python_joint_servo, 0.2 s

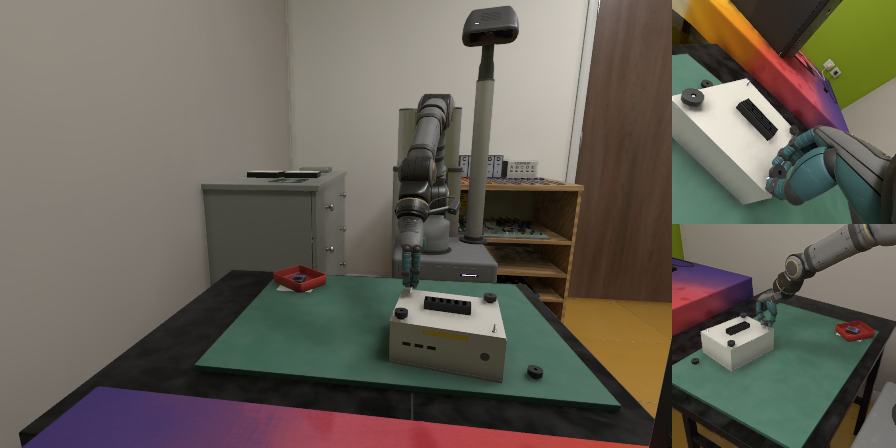R joints -5 15 -13 109 6 20 -3, 537 -51 771, -1 0 -100, 99 -15 -1, 14, tips 13 25 104, 20 51 105, 6 53 105. Torso joints 336. Base. Camera 1182 -65 1010, -96 -19 -21, -20 98 0
arm.servo_j([-0.079, 0.253, -0.228, 1.909, 0.104, 0.349, -0.054])
arm.gripper.move(0.014)
arm.move_thumb(0.013, 0.025, 0.104)
arm.move_index(0.020, 0.051, 0.105)
arm.move_middle(0.006, 0.053, 0.105)
torso.move(0.336)
base.move(0.000, 0.000, 0.000)

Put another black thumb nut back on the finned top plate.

arm.servo_j([-0.073, 0.263, -0.222, 1.916, 0.110, 0.333, -0.060])
arm.gripper.move(0.000)
arm.move_thumb(0.013, 0.034, 0.102)
arm.move_index(0.019, 0.047, 0.103)
arm.move_middle(0.005, 0.048, 0.103)
